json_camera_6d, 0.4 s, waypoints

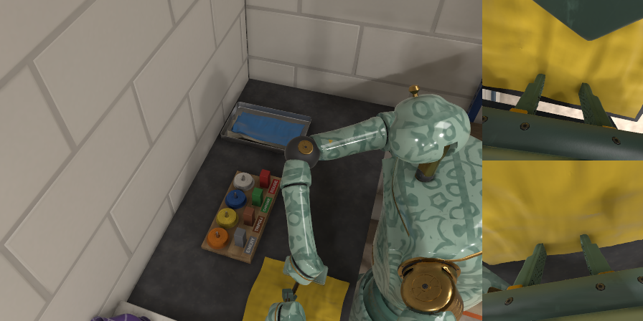R 186 326 1244, 16 35 92, -95 -21 24, 50. L 115 475 1127, 7 59 81, 95 22 -24, 50. Base. Camera 1987, -5 -64 -77
{"right": {"position": [0.186, 0.326, 1.244], "rotation": [-0.280, 0.912, -0.299, -0.947, -0.211, 0.243], "gripper": 0.050}, "left": {"position": [0.115, 0.475, 1.127], "rotation": [0.316, -0.780, 0.540, 0.946, 0.220, -0.237], "gripper": 0.050}, "base": [0.000, 0.000, 0.000]}

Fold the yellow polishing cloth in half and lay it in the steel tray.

{"right": {"position": [0.186, 0.328, 1.246], "rotation": [-0.281, 0.912, -0.299, -0.947, -0.212, 0.243], "gripper": 0.042}, "left": {"position": [0.115, 0.476, 1.130], "rotation": [0.315, -0.784, 0.535, 0.947, 0.223, -0.229], "gripper": 0.042}, "base": [0.000, 0.000, 0.000]}
